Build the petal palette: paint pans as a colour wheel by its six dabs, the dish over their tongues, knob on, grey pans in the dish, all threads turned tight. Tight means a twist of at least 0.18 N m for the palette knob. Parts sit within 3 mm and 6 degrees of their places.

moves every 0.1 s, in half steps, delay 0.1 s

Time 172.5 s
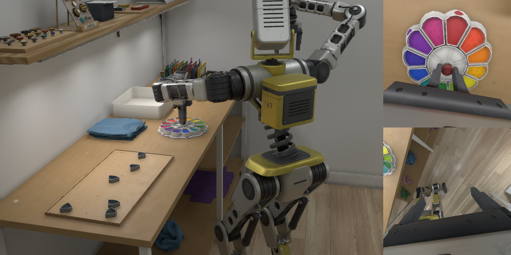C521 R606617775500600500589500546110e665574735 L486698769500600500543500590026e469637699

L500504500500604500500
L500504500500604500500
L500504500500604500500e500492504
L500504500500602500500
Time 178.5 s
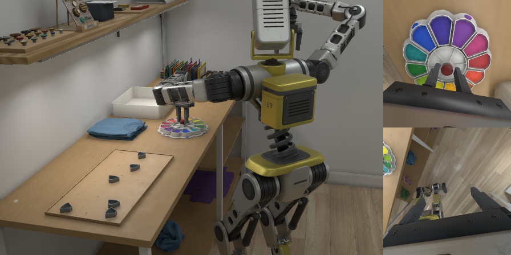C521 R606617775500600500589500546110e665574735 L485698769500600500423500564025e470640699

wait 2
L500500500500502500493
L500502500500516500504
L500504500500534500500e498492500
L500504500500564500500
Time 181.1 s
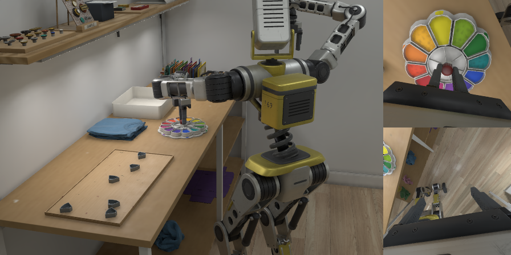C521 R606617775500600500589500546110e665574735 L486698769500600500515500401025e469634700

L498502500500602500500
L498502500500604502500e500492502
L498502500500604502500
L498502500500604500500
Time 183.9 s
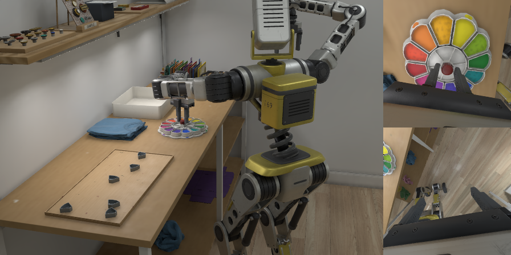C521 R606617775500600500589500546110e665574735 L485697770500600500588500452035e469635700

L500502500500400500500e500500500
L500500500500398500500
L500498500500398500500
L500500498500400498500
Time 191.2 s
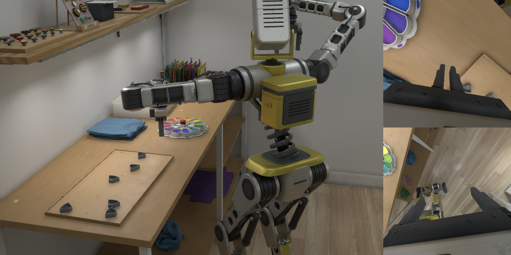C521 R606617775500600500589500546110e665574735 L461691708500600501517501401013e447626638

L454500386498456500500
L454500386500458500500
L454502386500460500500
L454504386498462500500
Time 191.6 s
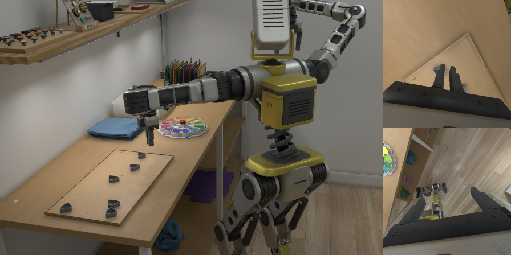C521 R606617775500600500589500546110e665574735 L451692683500600501548501412013e455620612

L456510393498466500500e552480417
L461516403500470500500
L469516424500478500500
L478516446498486500500
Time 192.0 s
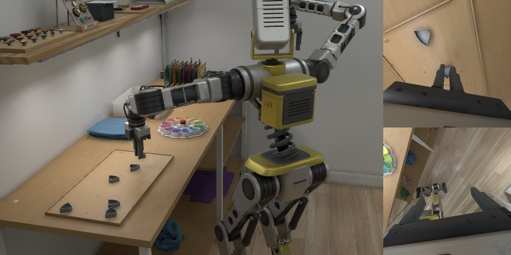C521 R606617775500600500589500546110e665574735 L443694662500600501566500425013e466616597

L488512471498492500500
L495506488
hold
hold
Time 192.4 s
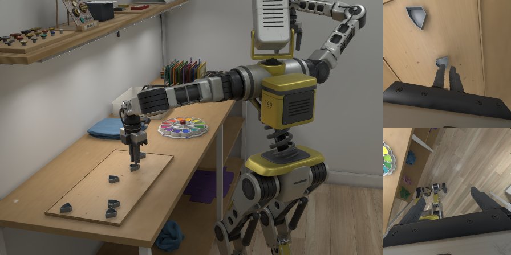C521 R606617775500600500589500546110e665574735 L441696658500600500569500427013e467615596

hold
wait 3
L500512500
L500526500
L500528500500502500500
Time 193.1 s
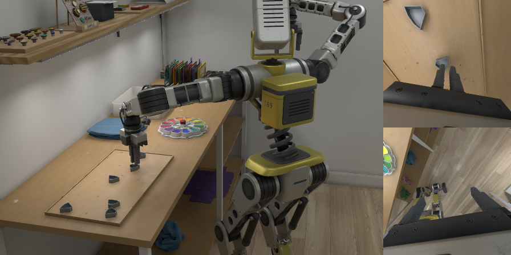C521 R606617775500600500589500546110e665574735 L441699658500600500569500427013e466615597

L500524500
hold
L500504500500500500487
hold
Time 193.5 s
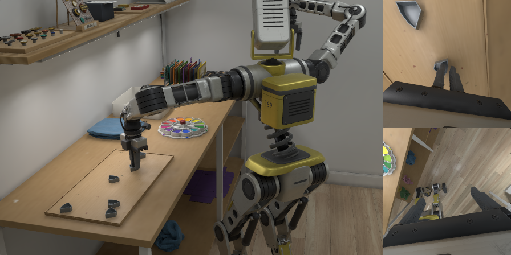C521 R606617775500600500589500546110e665574735 L441702658500600500568500427013e465615598

hold
hold
L500498500
L500482500
L500460502
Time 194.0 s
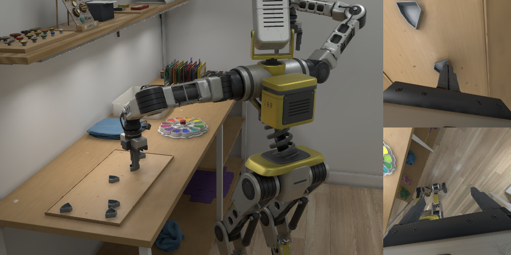C521 R606617775500600500589500546110e665574735 L441700658500600500568500427001e466615597

L505444514500506500500
L514440533500514500500
L527454566500520500500
L539472595500526500500
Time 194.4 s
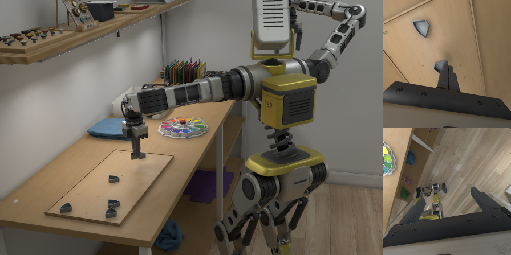C521 R606617775500600500589500546110e665574735 L444689666500600500561500421001e464615599

L544488607500530500500
L544496609500534500500
L544500609500536500500
L546502612500536500500
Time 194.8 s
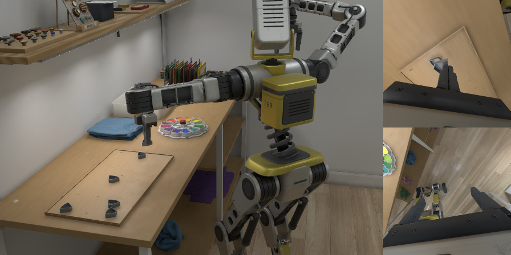C521 R606617775500600500589500546110e665574735 L454687690500600500539500408001e452621619

L546502612500538500500e464520616
L544500611502538500500e477516621
L544498611502538500500
L548500610500538498500
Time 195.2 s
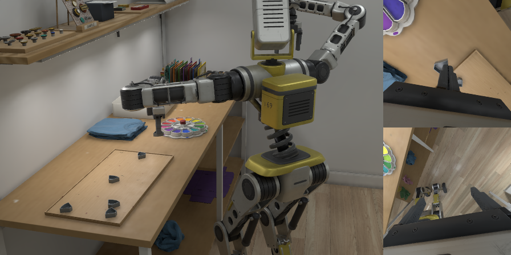C521 R606617775500600500589500546110e665574735 L464687714500600500511500401001e446626645

L546500610500536500500
L546500612502536500500
L546500612502534500500
L544500609502530500500
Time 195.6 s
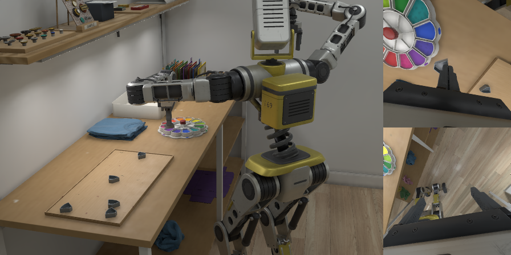C521 R606617775500600500589500546110e665574735 L474687739500600499484499401001e450629671

L541504599502526500500
L534510585502522500500e542502579
L522516558502514500500e532500554
L512520531500508500500
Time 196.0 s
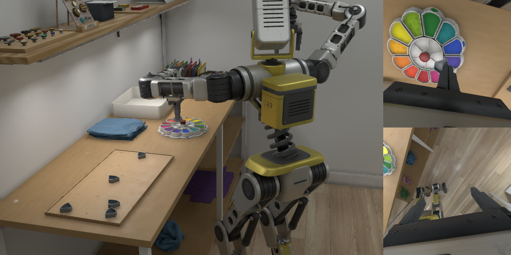C521 R606617775500600500589500546110e665574735 L481689757500600500468500405001e459629689

L503514512
L500508504
hold
hold
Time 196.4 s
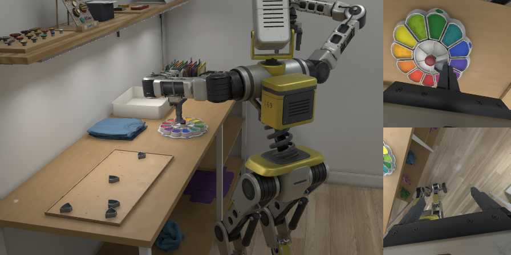C521 R606617775500600500589500546110e665574735 L482691759500600500467500406001e460630690

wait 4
L500508498502500500500
L502520498
L500528498
L500528500
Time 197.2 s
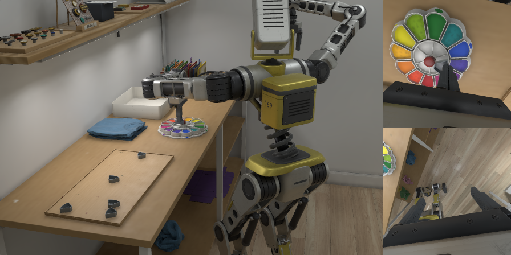C521 R606617775500600500589500546110e665574735 L482694758500600500467500406001e460632690

L500526500
L500520500
L500514502
L500512500
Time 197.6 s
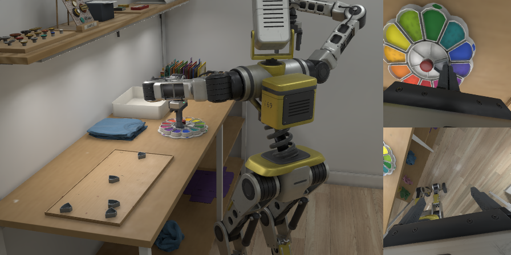C521 R606617775500600500589500546110e665574735 L482699758500600500467500406001e460634690

L500506500
L500502500
L500502500
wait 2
L500502500500500500511
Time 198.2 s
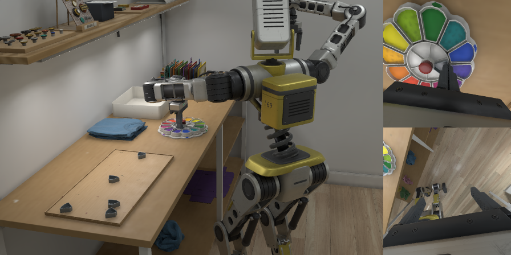C521 R606617775500600500589500546110e665574735 L482700758500600500467501406001e461635690

hold
hold
hold
L500490498
L498470496500498500500
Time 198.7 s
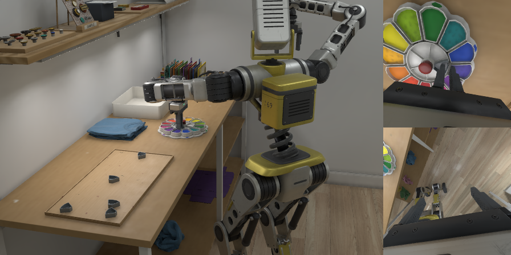C521 R606617775500600500589500546110e665574735 L482700758500600500467500406012e461635690

L492458475500494500500
L482462441500488500500
L470474410500480500500
L466488391500476498500
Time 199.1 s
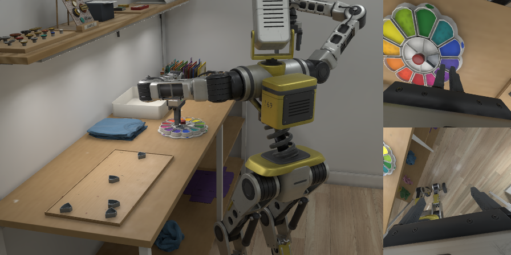C521 R606617775500600500589500546110e665574735 L478692747500600501476501403012e453631679

L464496383500474498500e458488385
L462500381498472500500e468486381
L462500381498472500500e480484382
L464502381498470498500
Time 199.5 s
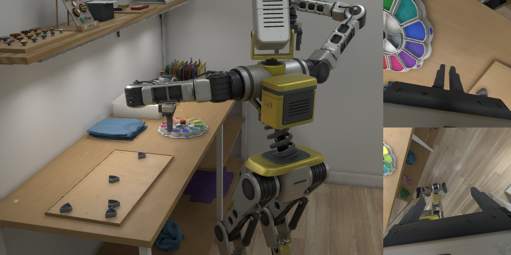C521 R606617775500600500589500546110e665574735 L470691721500600501496501400012e446628653

L464502381498468498500
L464500381498468500500
L462500383498468500500
L462500383500466500500
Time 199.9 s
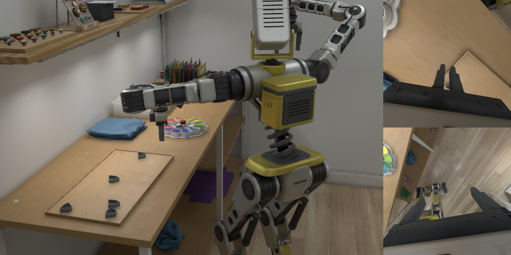C521 R606617775500600500589500546110e665574735 L462691695500600501520501402012e450624625

L464500381500466500500
L464500381498466500500
L462500383498464500500e571466399
L462502383498464500500e579472407
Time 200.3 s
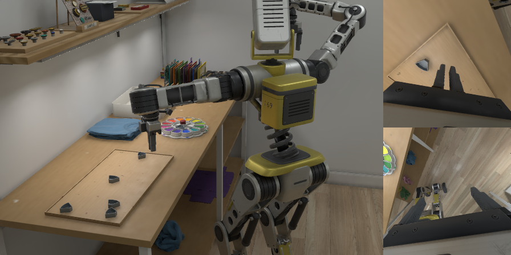C521 R606617775500600500589500546110e665574735 L454691669500600501546501411012e463616600

L462500383500466500500
L462500381498466500500
L462500381498466500500
L464500383498466500500e571482457
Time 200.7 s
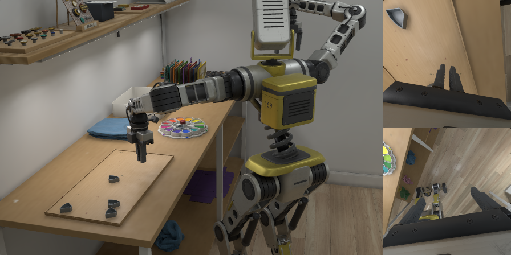C521 R606617775500600500589500546110e665574735 L448691646500600500565500424012e477611588

L464500383500466500500e565488467
L462500383500468500500e554494474
L462500383498470500500e546498479
L462500383498470500500
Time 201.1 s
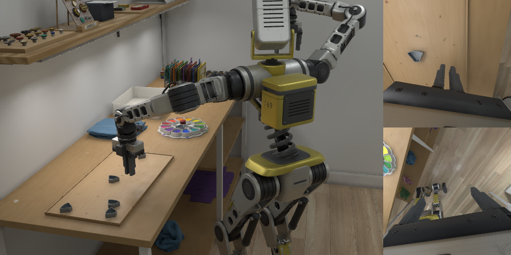C521 R606617775500600500589500546110e665574735 L439691617500600501583500445012e493608579

L464502383498472500500
L464504383500474502500
L466510389500476502500
L467514399498480500500
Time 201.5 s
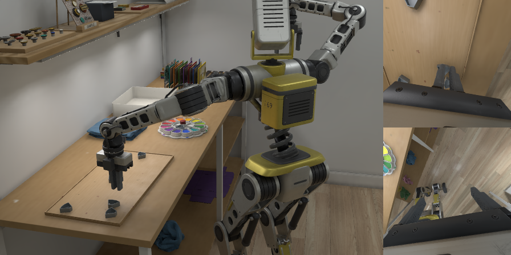C521 R606617775500600500589500546110e665574735 L431692591500600501593500463012e497610578

L473516422498484500500
L482516447498490500500
L490512469500494500500
L495506486
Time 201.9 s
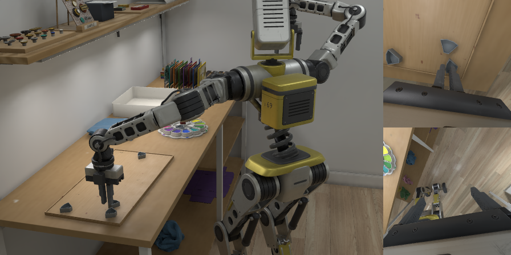C521 R606617775500600500589500546110e665574735 L427696579500600501596500471012e494614578

hold
hold
hold
hold
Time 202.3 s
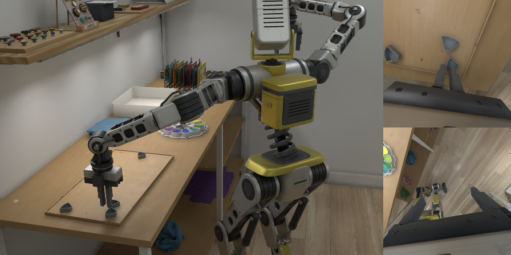C521 R606617775500600500589500546110e665574735 L427696578500600500596500471012e494614578

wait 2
L500512502
L500524502
L500528502
L500524500
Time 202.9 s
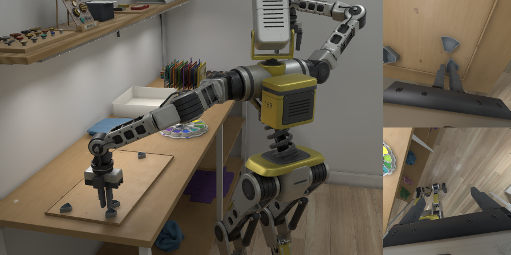C521 R606617775500600500589500546110e665574735 L427699578500600500596500471012e493616579

L500514500
L500506500500498500488
hold
hold
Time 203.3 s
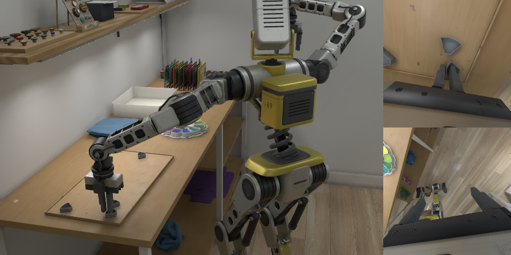C521 R606617775500600500589500546110e665574735 L427702578500600500596500472001e492617579

hold
L500496500
L500478500
L502460502
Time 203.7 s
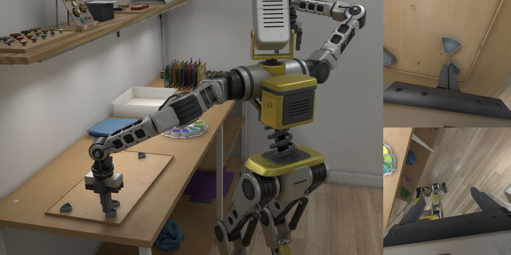C521 R606617775500600500589500546110e665574735 L427700578500600500596500472001e493616579

L505444516500502500500
L511438539500504500500
L519454574500506500500
L527474602500508500500e508478501
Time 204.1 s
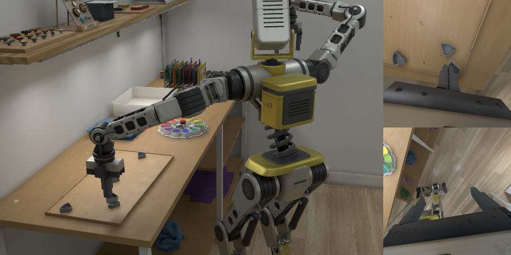C521 R606617775500600500589500546110e665574735 L429688587500600500595500469001e496609578

L530488614500508500500e500488502
L532496617500508500500
L532500619500510500500
L529502620500510500500
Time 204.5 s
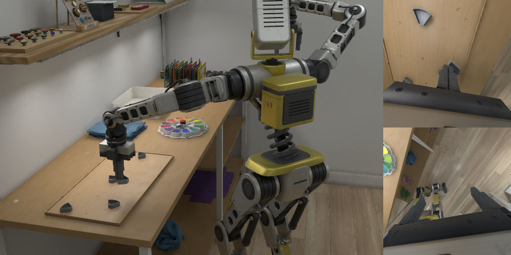C521 R606617775500600500589500546110e665574735 L436687613500600499593500463001e494606580

L529502620502510500500
L532500619502510498500
L532500617500510498500e440516530
L532500619500510500500e431524539
